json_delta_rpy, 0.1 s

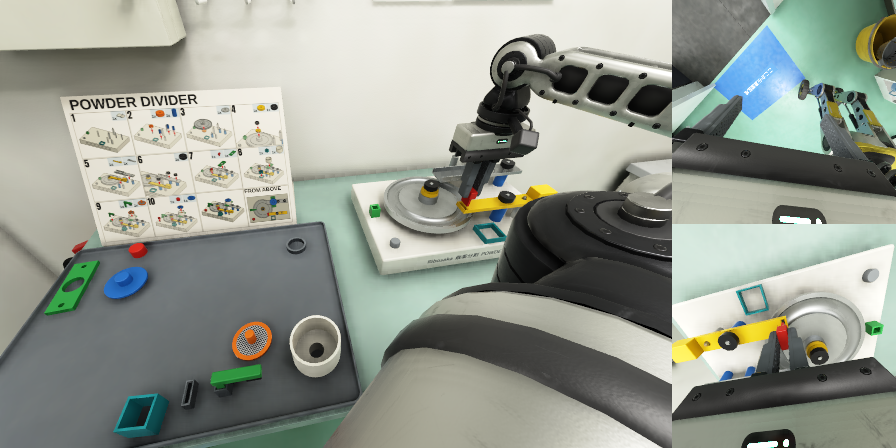R 193 -540 137, 0 0 -100, 61 80 0, 13. L 215 440 197, 0 0 -100, 0 -100 0, 110. Base. Head -47 42. Camera 97 -61 422, 51 -55 -67, -73 -68 0

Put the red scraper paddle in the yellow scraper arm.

{"right": {"position": {"x": 0.4, "y": -0.4, "z": -2.4}, "grip": 0.00}}
